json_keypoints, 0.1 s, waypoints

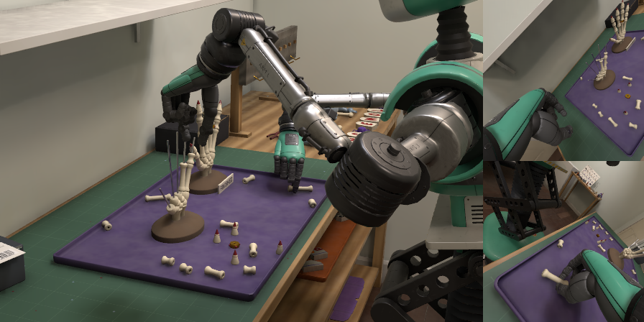R 434 -287 20, 0 0 -100, -30 96 0, 0, tips 15 36 124, 16 57 125, 6 44 71, -10 40 63, -21 39 57. L 460 300 304, 0 -1 -100, -94 33 0, 10, tips 15 -29 125, 15 -65 126, 6 -43 74, -10 -41 66, -22 -39 60. Base. Camera -6 1385 644, 31 -90 -31, -94 -34 3
{"right": {"points": [434.0, -286.9, 139.7, 436.9, -296.1, 19.7, 431.0, -277.0, 19.7], "thumb": [15.0, 36.3, 124.2], "index": [16.0, 57.1, 125.0], "middle": [5.9, 43.9, 71.2], "ring": [-9.7, 40.2, 63.1], "little": [-20.8, 39.3, 56.7]}, "left": {"points": [459.9, 300.3, 424.0, 445.7, 304.7, 304.0, 474.1, 294.7, 304.0], "thumb": [15.1, -29.0, 124.6], "index": [15.3, -64.7, 125.9], "middle": [6.4, -43.4, 74.3], "ring": [-10.3, -40.5, 65.8], "little": [-21.5, -38.8, 59.7]}, "base": [0.0, 0.0, 0.000]}

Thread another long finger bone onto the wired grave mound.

{"right": {"points": [434.0, -286.8, 140.4, 436.9, -296.2, 20.3, 431.0, -277.0, 20.4], "thumb": [16.0, 45.0, 121.6], "index": [17.3, 50.3, 122.6], "middle": [6.0, 44.1, 67.3], "ring": [-9.7, 40.2, 59.4], "little": [-20.6, 39.9, 54.6]}, "left": {"points": [460.4, 300.2, 423.5, 446.3, 304.5, 303.5, 474.5, 294.6, 303.6], "thumb": [15.5, -29.1, 124.5], "index": [15.1, -64.5, 125.9], "middle": [6.1, -43.1, 73.6], "ring": [-10.4, -39.9, 65.6], "little": [-20.7, -38.8, 59.8]}, "base": [0.7, -0.5, -0.001]}
